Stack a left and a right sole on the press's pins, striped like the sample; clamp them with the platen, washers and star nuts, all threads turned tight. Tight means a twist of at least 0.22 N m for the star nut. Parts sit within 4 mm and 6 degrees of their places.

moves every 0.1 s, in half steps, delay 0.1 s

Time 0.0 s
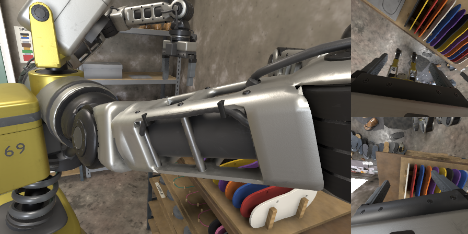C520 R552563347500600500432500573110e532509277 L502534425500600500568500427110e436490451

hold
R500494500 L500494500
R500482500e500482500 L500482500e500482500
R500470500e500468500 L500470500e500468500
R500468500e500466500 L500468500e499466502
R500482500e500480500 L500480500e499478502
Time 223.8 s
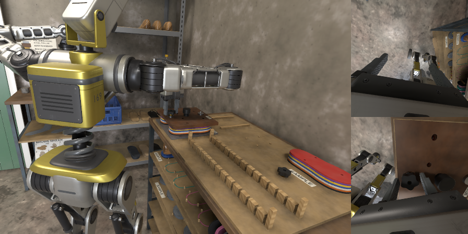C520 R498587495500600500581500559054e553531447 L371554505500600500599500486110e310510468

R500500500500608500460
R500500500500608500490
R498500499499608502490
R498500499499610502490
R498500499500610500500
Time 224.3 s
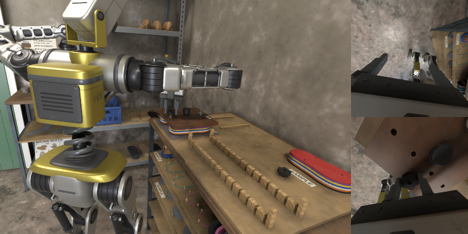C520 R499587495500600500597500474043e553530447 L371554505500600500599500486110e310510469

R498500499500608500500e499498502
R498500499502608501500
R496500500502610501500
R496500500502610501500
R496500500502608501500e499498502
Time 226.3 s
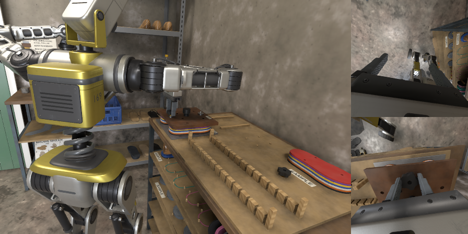C520 R498588494500600500470500595043e553531447 L371554505500600500599500486110e310510468

R501500503501604498500
R501500503501574498500
R502500501500534500512
R502500501502472501500
R500502500500420500500
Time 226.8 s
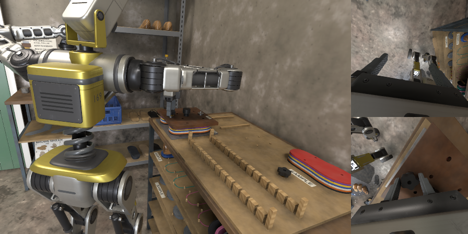C520 R498588495500600500530500595055e553532447 L371554505500600500599500486110e310510469

R500500500501394498500e498494504
R500500500501390498500
R500500500500392500500
R500500500500392500500
R500500500500390500500
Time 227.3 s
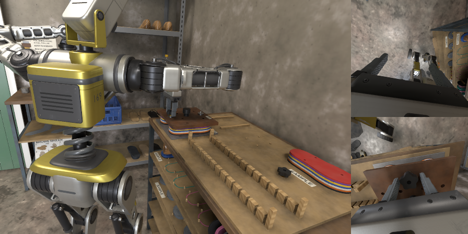C520 R498588495500600500439500579055e553531447 L371554505500600500599500486110e310510469

R500500500500390500500e499494502
R500500500500392500500
R500500500500392500500
R500500500500390500500
R500500500500390500500
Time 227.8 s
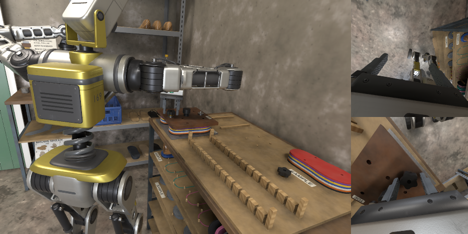C520 R498588495500600500400500491055e553531447 L371554505500600500599500486110e310510468

R500500500501390498500e499496502
R500500500501392498500
R500500500500392500500
R500500500500390500500
R500500500500390500500
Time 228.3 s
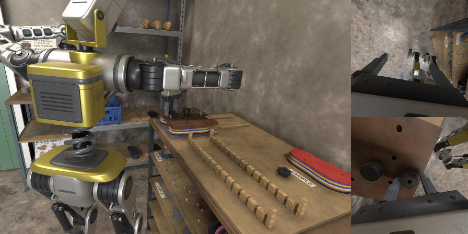C520 R498588495500600500455500411055e553531447 L371554505500600500599500486110e310510468

R500500500501390498500e502494501
R500500500501392498500
R500500500500392500500
R500500500500390500500
R500500500500390500500
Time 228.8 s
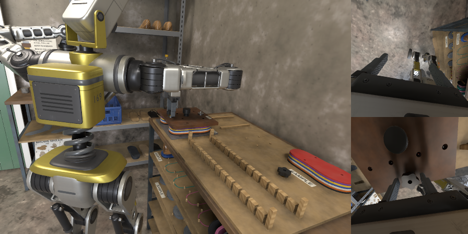C520 R498588495500600500552500415055e553531447 L371554505500600500599500486110e310510468

R500500500500392500500e499494502
R500500500500392500500
R500500500501390498500
R500500500501390498500
R500500500500390500500
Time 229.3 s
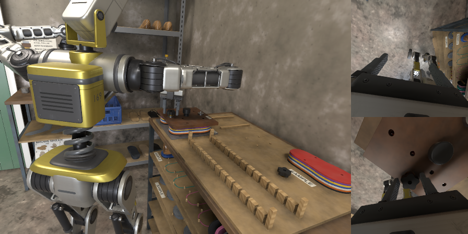C520 R499588495500600500600500499055e553531447 L371554505500600500599500486110e310510469

R500500500500398500500
R500500500500436500500e499496502
hold
R500500500
R500500500500500500500
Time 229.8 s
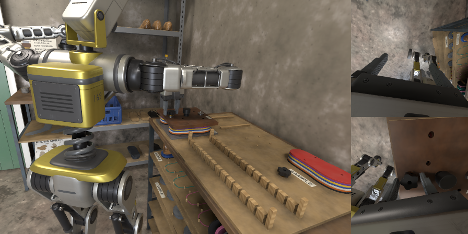C520 R498588495500600500584500555055e553530447 L371554505500600500599500486110e310510468

hold
R500500500500500500460
R500500500500500500460
R500500500500500500460
R500500500500500500490
R500500500500508500490
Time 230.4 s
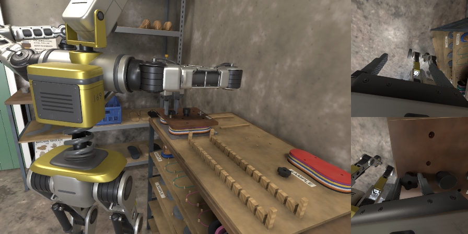C520 R498588495500600500584500555043e553530447 L371554505500600500599500486110e310510468

R500500500500544500490
R500500500500582500500
R500500500500600500500
R500500500500604500500e502494501
R498500499500604500500
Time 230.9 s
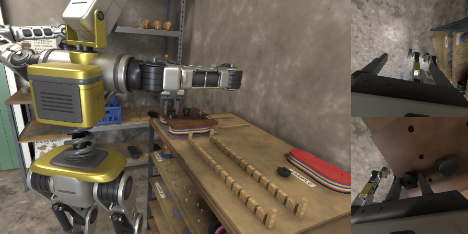C520 R499588495500600500600500498043e553530447 L371554505500600500599500486110e310510469

R498500499500604500500
R498500499500604500500
R498500499500604500500
R498500499502604501500
R497500501502604501500e499496502
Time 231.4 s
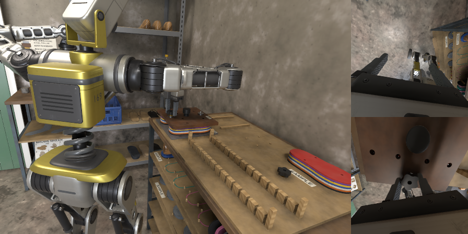C520 R499588495500600500556500417043e553531447 L371554505500600500599500486110e310510468

R496500500502604501500
R496500500502604501500
R496500503502604501500
R496500503502604501500
R496500503502604501500e499498502
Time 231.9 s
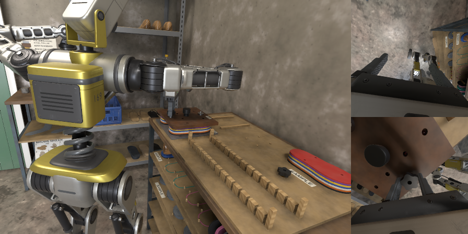C520 R499588494501600500472500404043e553531447 L371554505500600500599500486110e310510469

R496500503502604501500
R496500503502604501500
R498500504502604501500
R497500505502604501500
R497500505502602501500e499498502
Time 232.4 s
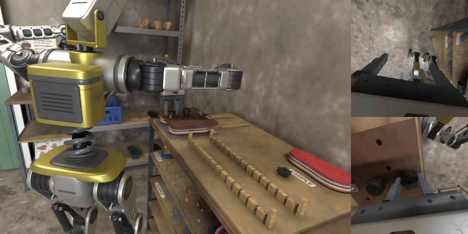C520 R499588494500600499403500477043e553532447 L371554505500600500599500486110e310510468

R497500505502594501500
R500500504503584499500
R500500504503578499500
R500500504500572500500
R500500504500546500500
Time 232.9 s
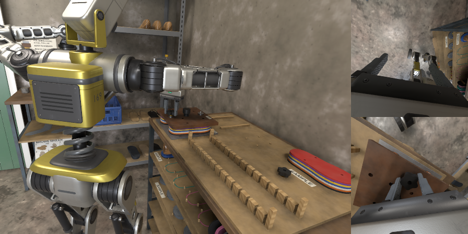C520 R498588494500600500412500547043e553531447 L371554505500600500599500486110e310510468

R501500503500520500500
hold
hold
R497500501500504500510
R497500501500504500509
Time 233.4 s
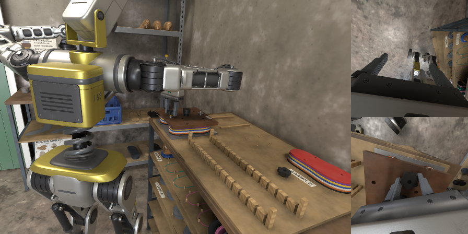C520 R499588495500600500422500563044e553532447 L371554505500600500599500486110e310510468

hold
hold
R503496499
R500486500
R504472497500498500500
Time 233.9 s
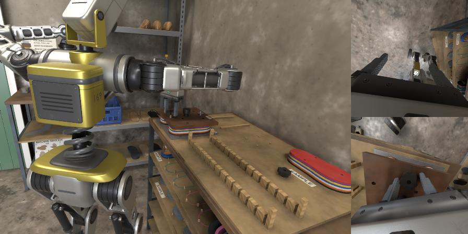C520 R499587495500600500423500564053e553531447 L371554505500600500599500486110e310510468

R509458491500494500500e505478485 Le500500500
R528456476500488500500
R550466458500480500500
R570480443500474500500
R583492431500472500500
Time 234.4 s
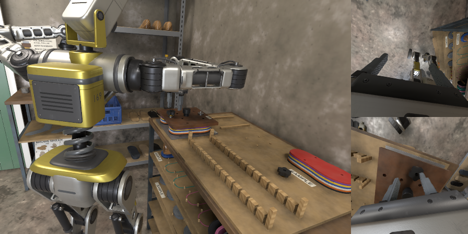C520 R506578488500600500416500555053e557528433 L371554505500600500599500486110e310510468

R585500426500470500500
R588500425500468500500
R588500425498468499503
R588500425499468497500
R588500425499468497500e467508390
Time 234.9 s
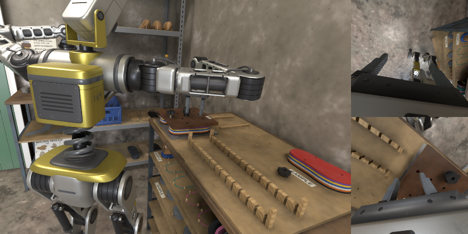C520 R527577470499600500405499532056e557529404 L371554505500600500599500486110e310510468

R590500426498468499500e459514402
R590500426500468500500e456512416
R588500425500466500500e456506425
R586500424498466499503e460504440
R588500425499468497500e465504454
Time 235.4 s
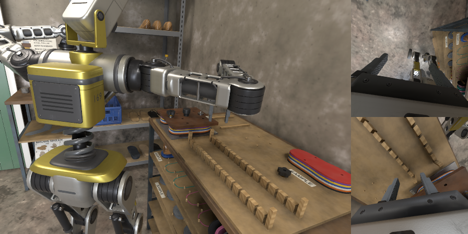C520 R553577448499600500400499500056e544532375 L371554505500600500599500486110e310510468

R589500428501468498500e469502463
R587500427500468500500e475500470
R587500427498466499500e480498477
R588500425499466497500e488498488
R587502427499468497500e495500496
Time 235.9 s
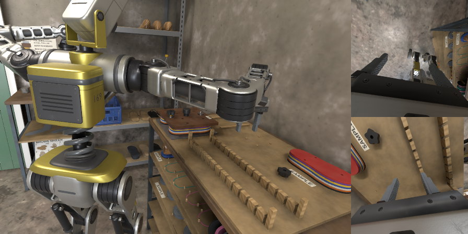C520 R577577428499600500404499471059e537532368 L371554505500600500599500486110e310510468

R586504429501468498500
R581516435500468500500
R571536441498468499500
R557558457499468497500
R542576469499472497500
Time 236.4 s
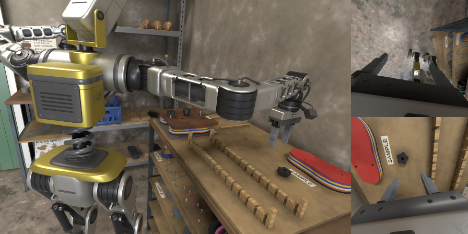C520 R598583410499600500417499445059e539532369 L371554505500600500599500486110e310510468

R528574480499478497500
R516554490501486498500
R506528496500494500500
R502510501
hold
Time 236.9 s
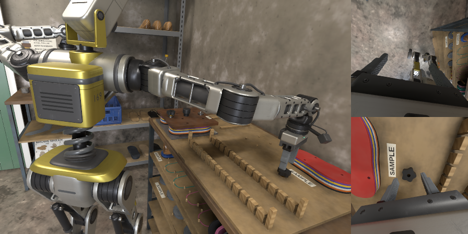C520 R603597406499600500425500433059e540535371 L371554505500600500599500486110e310510468

hold
hold
R500504500
R499512502
R501522503501498498500
R501530503e503516504
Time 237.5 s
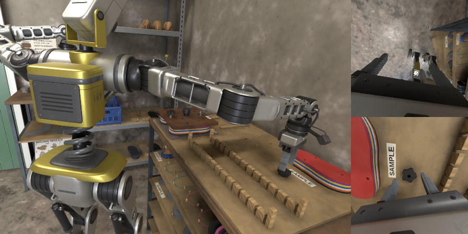C520 R603599406500600500425500433059e540536371 L371554505500600500599500486110e310510468

R500532500
R500528500
R500520500
R499512502
hold
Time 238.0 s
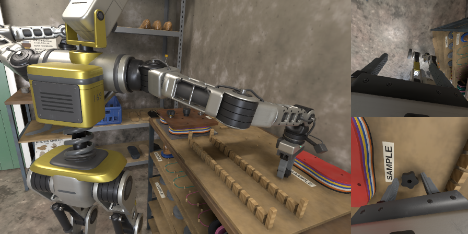C520 R603606406500600500426501433059e540538372 L371554505500600500599500486110e310510468

hold
R502500501498500499460
R500500500498500499460
R500500500500500500460
R500500500500500500490
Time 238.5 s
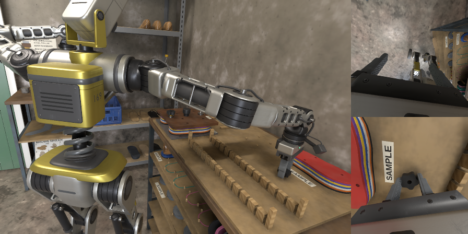C520 R603606406501600500426500433042e541538372 L371554505500600500599500486110e310510468

R500500500500500500490
R500500500500500500490
hold
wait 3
R500490500
R499478502500498500500
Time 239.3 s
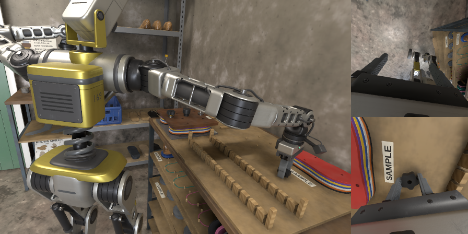C520 R603605406501600500426500433042e541538372 L371554505500600500599500486110e310510468

R495458506500494500500
R492440512500488500500
R487422522500480500500
R480414532499474502500e499480497
R471424546499468502500e505488504
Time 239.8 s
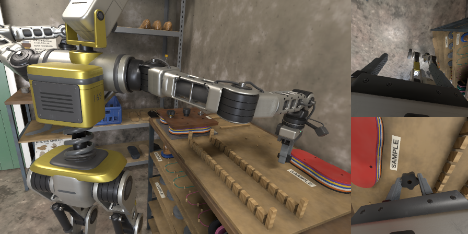C520 R600588411501600500436501423042e540533371 L371555505500600500599500486110e310510469

R462442559500466500500
R455468574500466500500
R448488584499466502500
R444496591501466503500
R442500592502466501500
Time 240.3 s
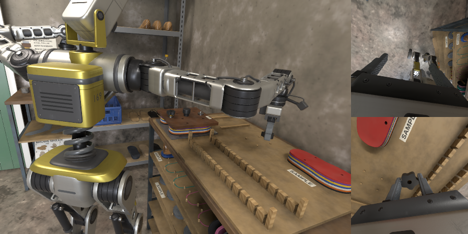C520 R588580431500600500464500407042e543531375 L371554505500600500599500486110e310510468

R442502592500466500500e524504534
R442500592500466500500
R444500593502466501500
R444500593502466501500
R442500592500466500500
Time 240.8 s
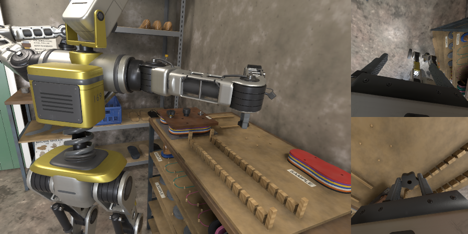C520 R572580456501600500495500400042e551531387 L371554505500600500599500486110e310510468

R442500592500466500500
R444500591499468502500
R444500591501468503500
R444500591502466501500
R442498592501466498500
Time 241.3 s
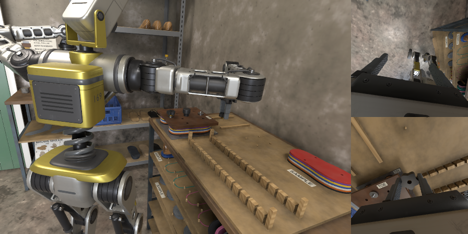C520 R557580481500600500526500403042e557529408 L371554505500600500599500486110e310510468

R442498592500466500500
R444500591500466500500
R445502589502466501500e493492592 Le498500499
R448502584502470501500
R459508565500476500500
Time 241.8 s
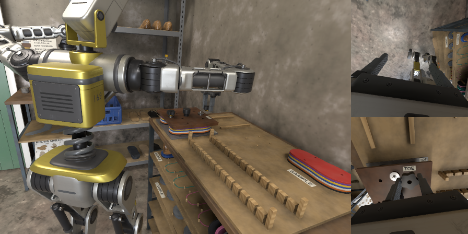C520 R543580502500600500552500415042e557529429 L371554505500600500599500486110e310510469

R473516542500484500500
R487516522502492501500
R496514507
R500508500
hold
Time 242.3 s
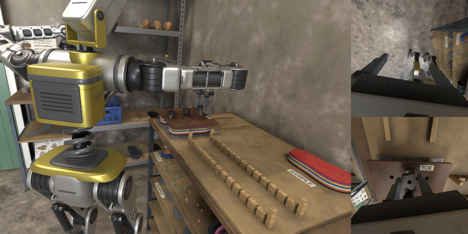C520 R538584511500600500561500421042e555529440 L371554505500600500599500486110e310510469

hold
R500500500501500498500
R500502500
R500504500499500497500
R500508500
R500510500
